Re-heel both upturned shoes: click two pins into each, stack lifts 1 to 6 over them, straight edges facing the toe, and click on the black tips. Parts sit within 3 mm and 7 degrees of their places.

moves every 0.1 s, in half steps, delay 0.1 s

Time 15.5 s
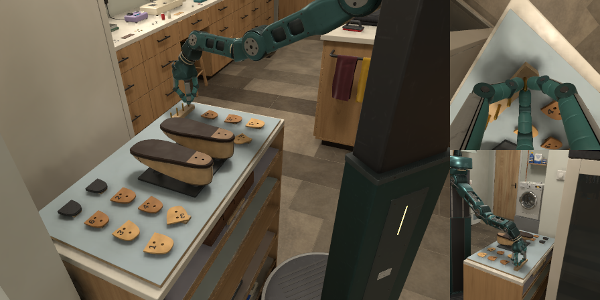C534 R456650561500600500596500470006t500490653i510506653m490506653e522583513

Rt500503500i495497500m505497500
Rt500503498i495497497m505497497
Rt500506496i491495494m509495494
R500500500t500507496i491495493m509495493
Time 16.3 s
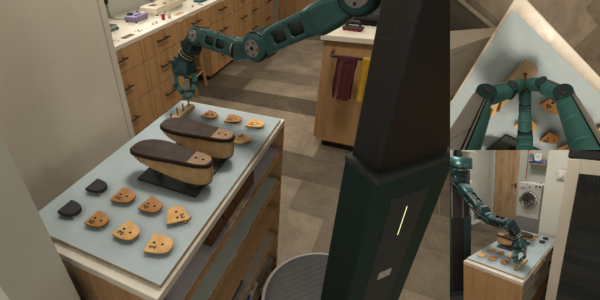C534 R456644561500600500596500471001t500492652i508505652m492505652e523584513

R505412466500488500500
R509424439500482500500
R513446415500480498500
R515464401498480498500
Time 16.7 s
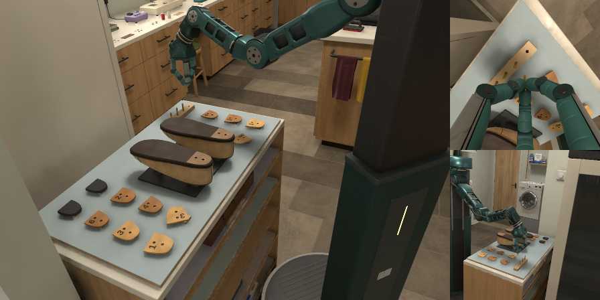C534 R457627553499600500598501480001t500492652i508505652m492505652e524588510

R516480393498480498500
R518490391498480500500
R518496391498480500500
R516500391498480498500
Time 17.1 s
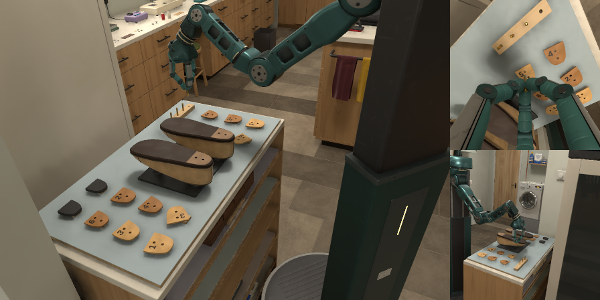C534 R461623531499600500600501494001t500492652i508505652m492505652e526598500

R516502391498480498500
R516502391498480498500
R516502391500480500500
R516500393500480500500
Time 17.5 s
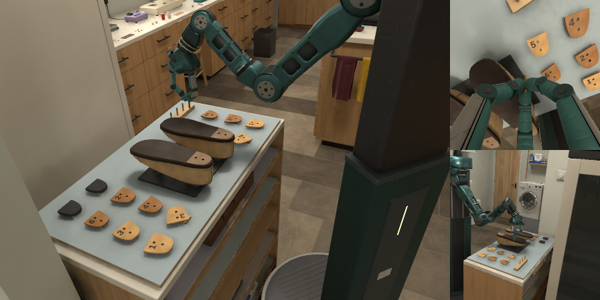C534 R464623508500600500600500509001t500492652i508505652m492505652e529605489

R516500393498480500500
R516500393498480500500
R516500393498480498500
R516500393498480498500
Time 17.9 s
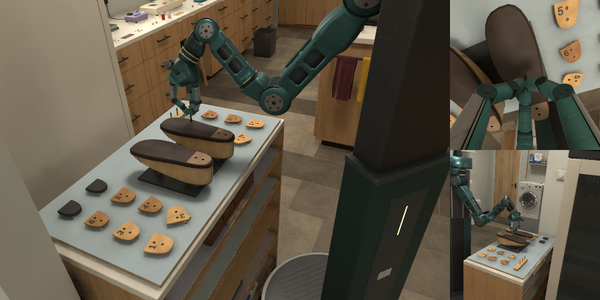C534 R467623485499600500597501523001t500492652i508505652m492505652e531610478

R516500393498480500500
R516500393500480500500
R517500397500482500500
R516500405498484500500
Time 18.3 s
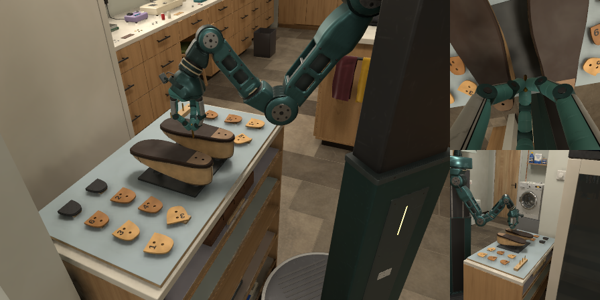C534 R470623462500600501593500537001t500492652i508505652m492505652e533612468

R512500419498486500500
R509502437498488500500
R506508458500492500500
R503512478500496500500
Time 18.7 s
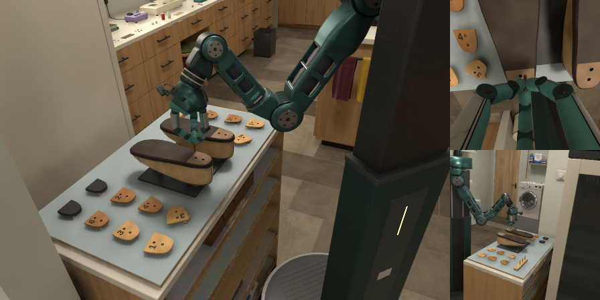C534 R473623446500600500589500546001t500492652i508505652m492505652e534613460

R501510492
hold
hold
hold
R500502498
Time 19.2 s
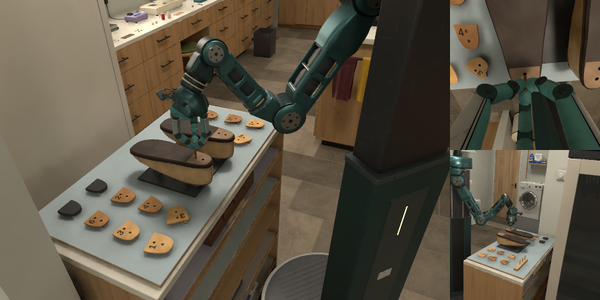C534 R473625444500600500588500547001t500492652i508505652m492505652e535614459

R502506498
R502510498
R500510500
R500510500i492495496m507495496
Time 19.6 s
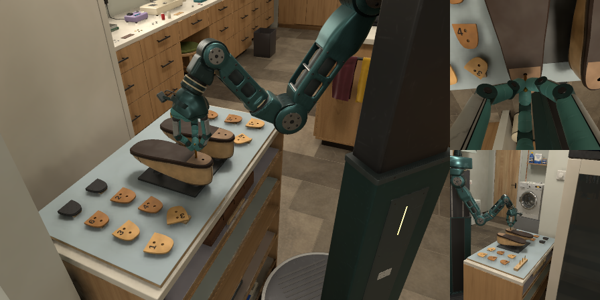C534 R473626444500600500588500547001t500492652i508505652m492505652e536614459

R500508502
R500506500
R500504500
hold
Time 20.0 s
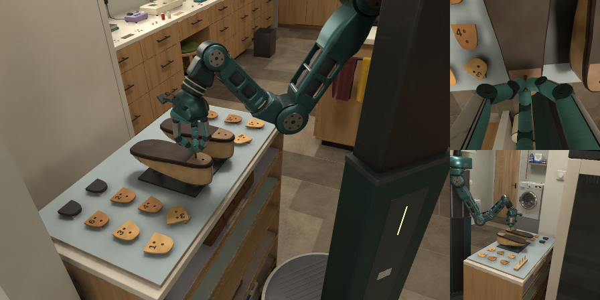C534 R473627444499600500588500547001t500492652i508505653m492505652e537615459

hold
Rt500503498i496497498m504497498
R500500500t500499500i499500500m501500500
Ri501500500m499500500
Rt500499500i502501500m499501500
R500500500t500498500m498501500
R500498500t500497500i503501500m497501500
R502492502t500495500i503502500m496502500
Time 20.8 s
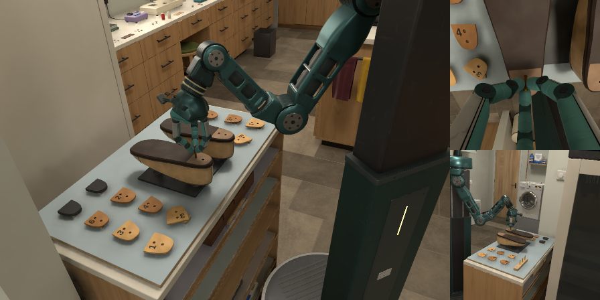C534 R473627444500600500588500547005t500490652i510506653m490506653e537615459

R502486502m498501500
R500480502
R500478502
R500484500
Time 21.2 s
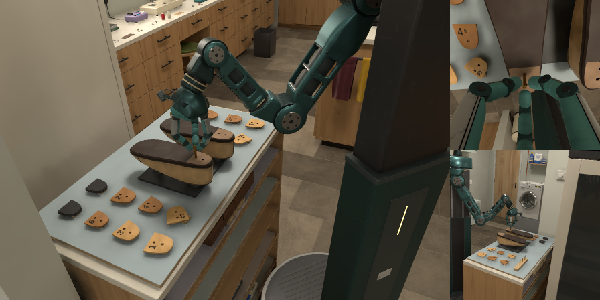C534 R473625444500600500588500547013t500485652i513507653m487507653e535614459

R500494500
hold
hold
R500502500t500505500i495497500m505497500
hold
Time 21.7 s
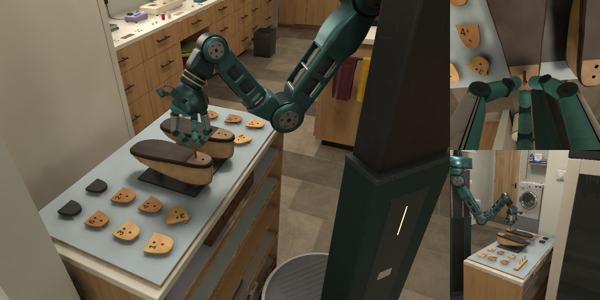C534 R473623444500600500588500547013t500485652i513508653m487507653e534613459

R500502500t500505500i494497499m505497499
R502502500t500505500i494497499m506497499
R502502500t500505500i495497500
R500504500t500502499i499499499m501499499
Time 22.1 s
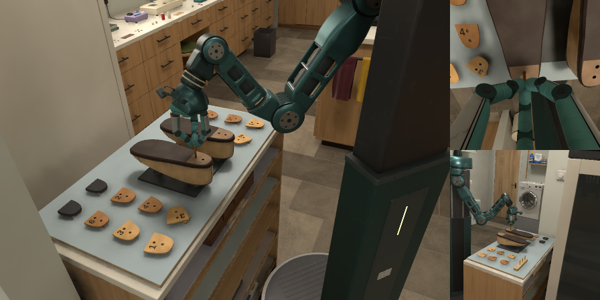C534 R473623444500600500588500547001t500491653i507504653m493504653e534613459

R500508500t500505498i494496497m506496497
R500510500i493496496
R500512500t500507497i490494495m509495495
R500516500i492496496
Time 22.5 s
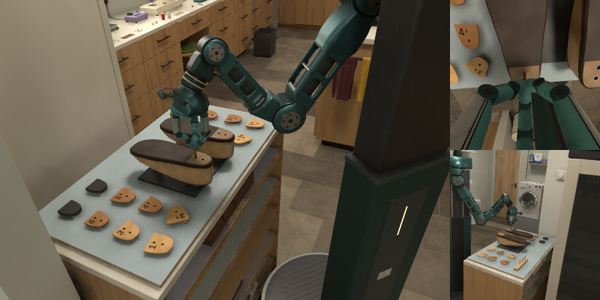C534 R473624444499600500588501547000t500493652i505503653m494503652e535614459

R500518500
R500520500
R500522500m507496497
R500524500
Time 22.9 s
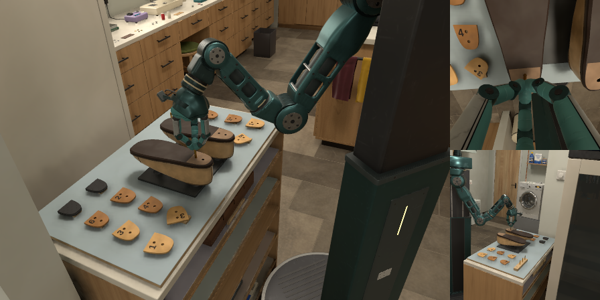C534 R473626444499600500588501547000t500494652i505503652m495503652e536614459

R502524502
R502524502
hold
hold
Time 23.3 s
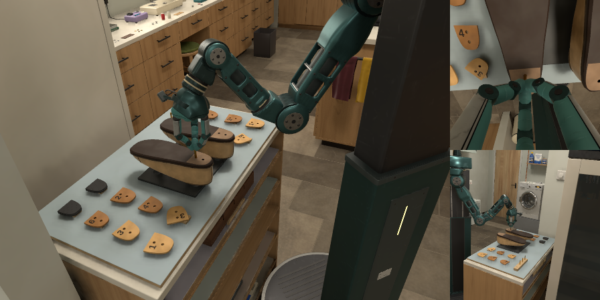C534 R473626444498600500588502547000t500494652i505503652m495503652e537614459

R500506500t500503499i496498498m504498498
R499490504t500500501i499500500m501500500
R496484516t500499500i501501500m499501500
R493482533500504498500t500498500i502501500m498501500
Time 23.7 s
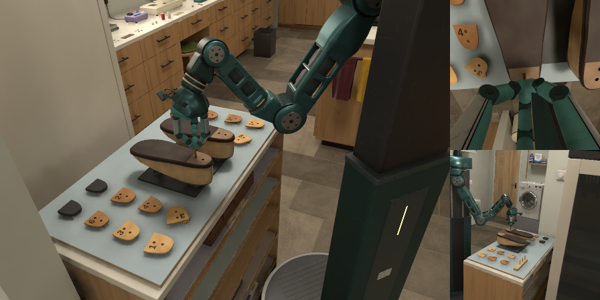C534 R473625445500600500588500547000t500493653i506503653m494503653e536614459

R489488559500508500500t500493499i506504499m494503499
R486496581500510500500t500488500i511506500m490506500
R482500596500512500500t500489500i510506500
R479500602500512500500
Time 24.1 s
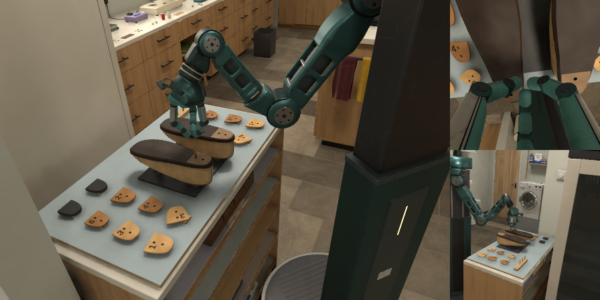C534 R471623458500600500591500542014t500484653i513507652m487507652e533613464

R477500604500514500500m497502500
R479500604500514500500
R479500604500514500500
R479500604502512500500
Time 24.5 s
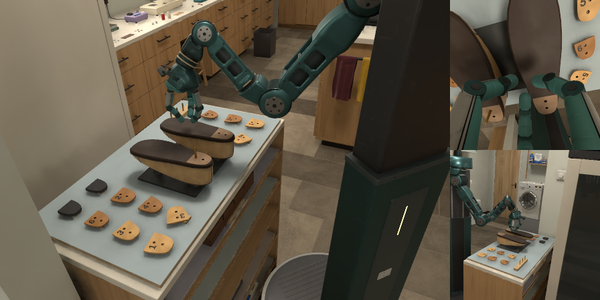C534 R466623480500600499594500533024t500480653i518510653m483510653e530610474

R479500604502512500500
R479500604502514502500
R479500604500514502500
R479500604500514500500
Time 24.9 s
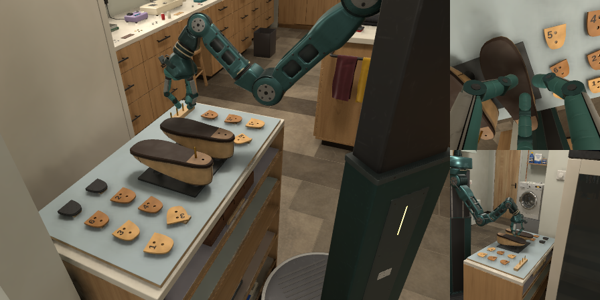C534 R462623500500600500597500525024t500480653i518510653m483510652e528606485

R479500604502514500500
R479500604502512500500
R479506602502512502500
R479512602500514502500
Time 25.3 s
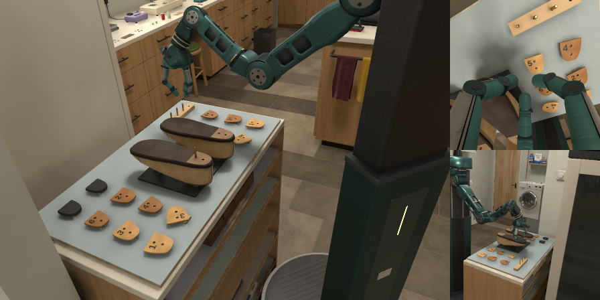C534 R457623525501600499599499514024t500480653i518510653m483510652e524598496

R479524598500514500500
R480538594502514500500
R484556579502512502500
R487566561502512502500
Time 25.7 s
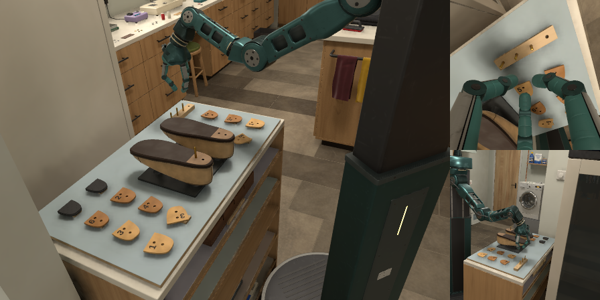C534 R453630545501600499600499504024t500480653i518510653m483510652e522589506

R490566537502510502500
R495560519502508500500
R497546506
R498530502502502502500
